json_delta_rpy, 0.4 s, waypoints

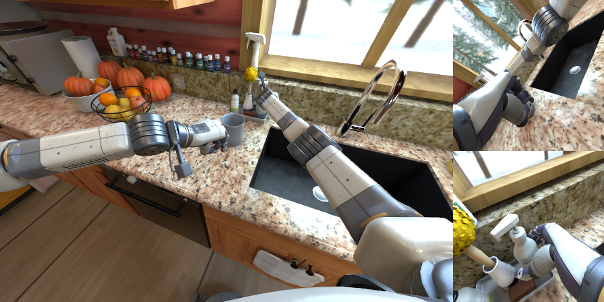R 885 -366 1066, 75 16 -65, 21 -98 0, 81, tips 15 -2 124, 21 94 126, 4 94 126, -13 93 122, -28 94 107. L 487 -74 1158, 27 -32 -91, -28 87 -40, 0, tips 21 -45 80, 17 -48 125, 6 -44 74, -10 -40 66, -22 -39 60. Base. Head -11 46. Camera 129 -16 1520, 68 -14 -72, -20 -98 0

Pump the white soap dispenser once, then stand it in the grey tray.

{"right": {"position": {"x": -5.0, "y": -0.6, "z": 2.9}, "thumb": {"thumb_x": -0.2, "thumb_y": -0.2, "thumb_z": -0.1}, "index": {"index_x": -0.1, "index_y": 0.3, "index_z": -0.2}, "middle": {"middle_x": 0.0, "middle_y": 0.4, "middle_z": 0.0}, "ring": {"ring_x": 0.1, "ring_y": 1.5, "ring_z": -0.2}, "little": {"little_x": 0.2, "little_y": 1.6, "little_z": -0.6}}, "left": {"position": {"x": -0.2, "y": 0.1, "z": 0.1}, "thumb": {"thumb_x": 0.0, "thumb_y": -0.1, "thumb_z": 0.0}, "index": {"index_x": -0.1, "index_y": -0.9, "index_z": 0.2}, "middle": {"middle_x": -0.1, "middle_y": 0.3, "middle_z": -0.5}, "ring": {"ring_x": 0.0, "ring_y": 0.0, "ring_z": -0.1}, "little": {"little_x": 0.0, "little_y": 0.0, "little_z": -0.1}}, "base": {"forward": 0.0, "left": -0.1, "turn_left": 0.0}}
